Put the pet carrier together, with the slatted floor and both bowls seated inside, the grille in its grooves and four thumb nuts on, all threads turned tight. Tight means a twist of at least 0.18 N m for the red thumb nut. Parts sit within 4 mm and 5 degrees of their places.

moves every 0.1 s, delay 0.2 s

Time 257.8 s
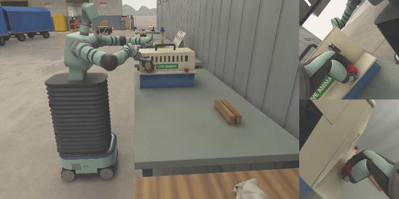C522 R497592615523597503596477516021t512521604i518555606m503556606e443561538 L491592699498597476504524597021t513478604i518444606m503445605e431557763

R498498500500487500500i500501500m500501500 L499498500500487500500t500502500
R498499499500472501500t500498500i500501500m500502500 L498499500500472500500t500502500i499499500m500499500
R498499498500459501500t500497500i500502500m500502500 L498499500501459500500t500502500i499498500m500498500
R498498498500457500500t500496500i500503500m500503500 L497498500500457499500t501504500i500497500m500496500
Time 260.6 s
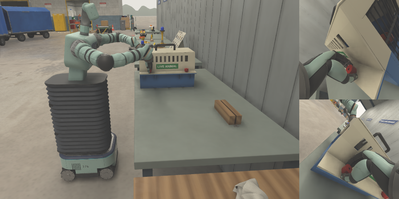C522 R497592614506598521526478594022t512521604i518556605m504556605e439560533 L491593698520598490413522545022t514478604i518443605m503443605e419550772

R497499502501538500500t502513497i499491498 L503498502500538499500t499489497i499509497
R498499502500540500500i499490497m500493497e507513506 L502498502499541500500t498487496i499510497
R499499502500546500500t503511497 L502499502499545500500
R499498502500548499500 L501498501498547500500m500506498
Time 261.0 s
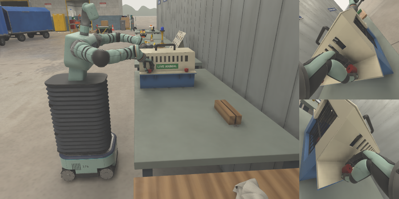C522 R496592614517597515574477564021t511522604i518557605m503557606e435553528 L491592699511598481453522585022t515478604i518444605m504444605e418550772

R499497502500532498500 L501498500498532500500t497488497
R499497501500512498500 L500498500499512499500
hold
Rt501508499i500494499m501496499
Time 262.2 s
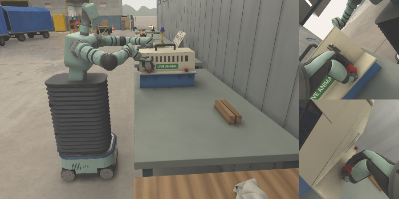C522 R497592615524597504596476516022t513521604i518557605m503556605e443560537 L491592699500597475503525597022t514478604i518444605m504444605e430558764

R499498499500490500500t500499500i500502500m500502500 L498498499500490500500t500502500i500499500m500499500
R498499499499477500500t500498500i500502500m500502500 L498498500500477501500t499502500i500498500m500498500
R498500498499462501500t500498500i500503500m500503500 L498499500501462501500t500502500i500497500m500497500
R499499497500457500500 L497499499500458500500m500498500
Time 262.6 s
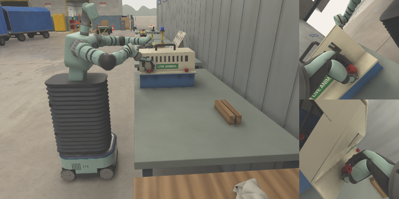C522 R497592615522597507593477528026t512520604i518558605m503558605e441560535 L492592699502597476491524597026t514481604i518442605m504442605e428558765

R500497497501459499500 L497497498499461499500
R501497498501462500500m500501500 L497498498499463499500t499500500m500499500
R502498498501464500500 L497499498500465500500t499500500
R502498499501464500500 L499498498500465500500e505509497
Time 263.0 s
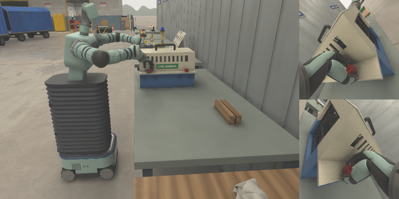C522 R496592614515597517560478577030t512518604i518561605m503561606e434554528 L491592699515597483437523574030t514482604i518439605m504440605e418549773

R501498500501461500500 L500498498499461500500t499500500
R500498500501456500500 L500498499499456500500
R499498500501461500500 L500497499500461499500
R499498501500480499500 L501496500501479498500
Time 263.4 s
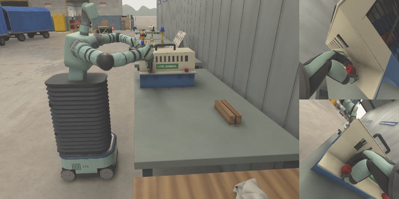C522 R497592614502597523508477597030t512518604i518561605m503561606e439559533 L491593698521597493406522527030t513482604i518439605m504439605e419550772

hold
hold
R498497500500500500500 L498499500500500500500
hold
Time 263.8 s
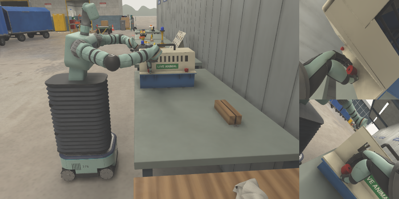C522 R497592614496597524481476595030t512518604i518561605m503561606e446562541 L492592698524597499403524502030t513482604i518439605m504439605e426553767

L500499500
R499499500t500505500i500495500m500494500 Lt500495500i500505500m500505500
R498499501 L499498501
Ri500495500m500494500 L499498501500501500500t500495500i500505500m500505500
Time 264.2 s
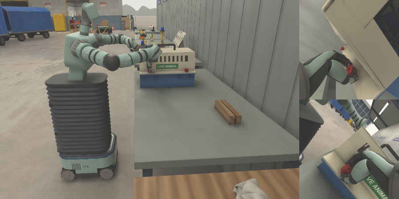C522 R497592614496597524481476595030t512518604i518561605m503561606e446562541 L491592698524597499403524501030t513482604i518439605m504440605e426553767

R498499501500501500500t500499500i500495500m500494500 Lt500501500m500501500
Rt501503499i499498499m501498499 L500499501500501500500t500494499i500503499m500502499
R499499500500502500500t502510498i499496499m501498499 L499499501500502500500t500488497i499506498m500504498
R499499500499512500500t502517496i499493498m501497498 L499499501500512500500t501483495i499509497m500505498
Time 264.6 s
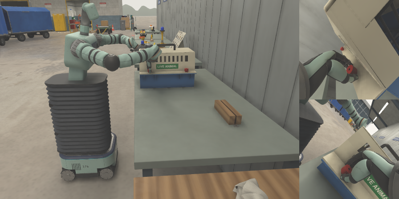C522 R497592614496597524482476595023t512519605i518556606m503555606e446562541 L492592698524597499403524503025t513481605i518443606m504443606e426553767

R498499500499532500500i500492498m500495498 L499500501501531501500
R497499501500544500500i500490497m500494497 L499499502501543500500t500484496i500509498
R497499501500542500500 L499499503499543499500m500505499
R498499501500539500500 L500499503499540499500t500486496m500506498
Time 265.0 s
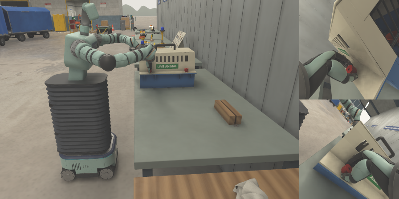C522 R497592614504597522514478596021t512522604i518556605m503556606e441561535 L491593698520598493408522533021t514478604i517444605m504444605e421551771

R498499501500539500500m500493498 L503499503500538499500e504509498
R497499502501539499500e501501501 L503499502500539500500
R498499503500541499500e510517508 L502499501499542500500t497486496i499511497
R499499503500547500500 L502499501499547500500
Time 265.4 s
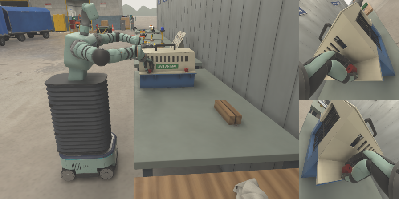C522 R496592614515598516567478571021t511523604i519556605m503556606e435552529 L491592699513598482444522580021t516477604i518443606m503444605e417549773

R500498502501544499500 L501498500499544500500
R500497501500526498500t505513497 L501498500499526499500
L500498500499509499500
Lt496487496
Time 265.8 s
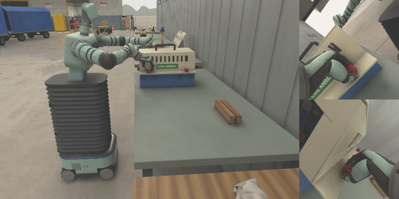C522 R497592615523597505595477519021t511522604i519556605m503556606e442559535 L492592699499597476501524597021t515478604i518443606m503444605e429558765

L499498499500500500500
Rt502509498i499494499m501495499 Lt497491498i500507498m500504499
Rt500502500i500499500m500499500 L500498500500499500500t500497500i500501500m500501500
R499498500500498500500t500499500i500501500m500501500 L500499500500497500500t501500500i500499500m500499500
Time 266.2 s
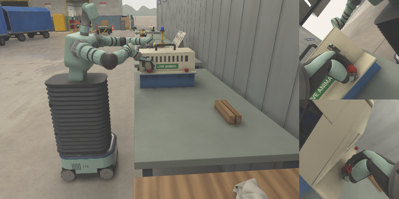C522 R497592615523597503596477516021t513522604i519556605m503556606e444559537 L491592699499597476505524597022t514478604i518444605m503444605e431559763

R499498500500492500500t500499500i500501500m500501500 L499499500500493500500t501501500i500498500m500498500
R499499500500484500500t500498500i500502500m500502500 L499498500500484500500t500501500i500498500m500498500
R498500499500469500500t500498500i500502500m500503500 L498498500500469500500t500502500i500497500m500497500
R498500498500458501500t500497499i500503499m500504499 L497499499500458500500t500502500
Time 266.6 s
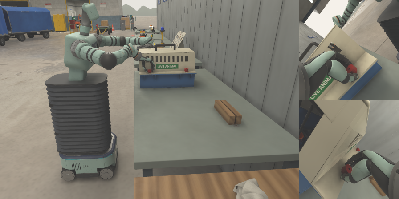C522 R497592615522597505594477525025t512520605i519558606m503557606e442559536 L492592699501597476496524597025t515480605i518441606m503442605e429559764

R499498497501457500500m500502499 L497498499500457499500i499498500
R501497497501460500500t500498500i500501500m500502500 L497498499500460499500t499501500i500499500
R502497497501462500500m500501500 L497498497499463500500m500499500
R502499498501463500500t500500501 L498499497499464500500t498501500e502504499
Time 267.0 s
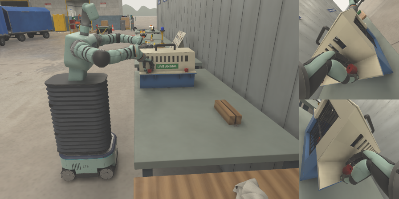C522 R496593615515598516564478573030t512517604i519560605m503561605e435554529 L492592699514598483441522578030t515482605i518439606m503440606e419552772

R501499499501462500500i499500500 L499499498500462500500
R500498500501457500500m501500500 L500498499500457499500
R500497501501457500500 L501497499499457499500i500501500
R499498501501474500500 L500497499499473498500
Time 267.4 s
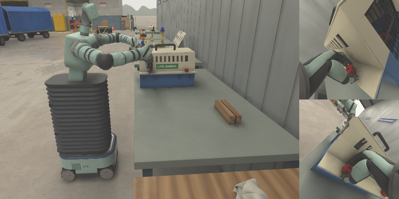C522 R497592614503597522513477597031t512517605i518560605m503562606e439558532 L491593698520598493408522533031t513482605i518438606m503439606e419550772

L499497500
R497497501499499499500
hold
R499499500
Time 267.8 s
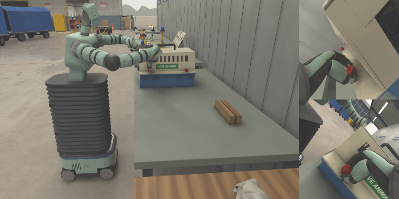C522 R497592614495597524482476595031t512517605i518560605m504562606e446562541 L492592698524597499403524502031t513483605i518439606m503439606e426554767

Rt500502500m500499500 Lt500499500i500502500m500501500
Rt500506500i500495500m500494500 Lt500495500i500506500m500506500
L500499500i500506500
Rt500503500i500495500m500494500 Lt499500500i500507500m500506500
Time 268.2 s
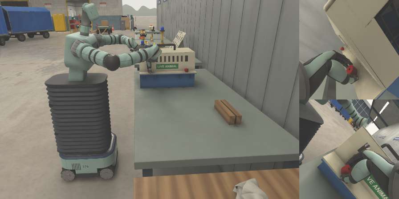C522 R497592614496597523482477596030t512518605i518560605m504561606e446562541 L492592698524597499403524502030t513482605i518440606m503439606e426554767

R498499501500501500500t500500499i500501500m500494500 Li500502500m500506500
Rt501506498i500497499m500498499 L499499500500501500500t500497499i500503499m500501499
R499499500500502500500t502513497i500494498m500498498 L499499500500503500500t501490498i499506498m500502499
R498499500500515500500t502514497i500493498m500498498 L498500501500516501500t501484496i499510497m500503498
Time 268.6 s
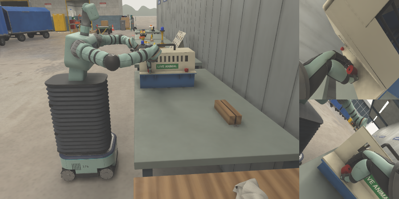C522 R497592614496597523483477596024t512519605i518557605m504555606e446562541 L492592698524597499403524502024t513482605i518445606m503445606e426554767

R497499500500535500500m500497499 L498500502501535501500t501482496i499511497m501505498
R497498501500543500500 L498499502501544500500t501484496
R498498501500541500500t502512497i499492498m500495498 L499499503499543500500i500512496
R498499501500539500500t502514496i499491498m500494498 L501499503499540500500m500507498
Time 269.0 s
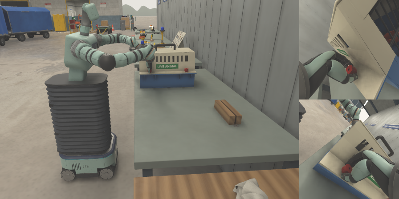C522 R497592614504597522517477596022t512522604i518557605m503557605e441560535 L491593698520598492409522537021t513479604i517445606m503444605e421552771

R497499502500539500500t502515496i499490498 L502499503500539499500t501487497e506517496
R497499503500540500500e502504502 L502499503499541499500
R498499503500543500500i499490497 L502499502499545500500
R499499502500547499500 L502499501499548500500
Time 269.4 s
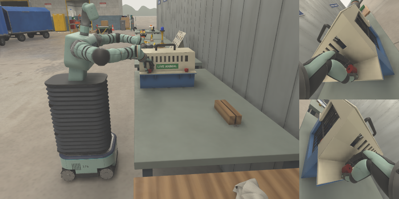C522 R496592614515598515568478570021t511523604i518557605m503557606e435552529 L491592699512598482447522582021t515479604i518445606m503445606e418551773

R500498502500536498500 L501499501499537500500t497486496m500505498
R500497501500517498500 L500499501499518500500
hold
hold
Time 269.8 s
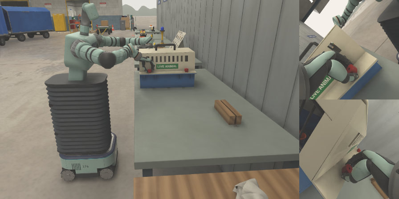C522 R497592615522597506595477523021t511523604i518556605m503557606e442557535 L492592699499597476502524597021t515479604i519444606m503445606e430560764

hold
R499498500500500500500
L499499500
hold
hold
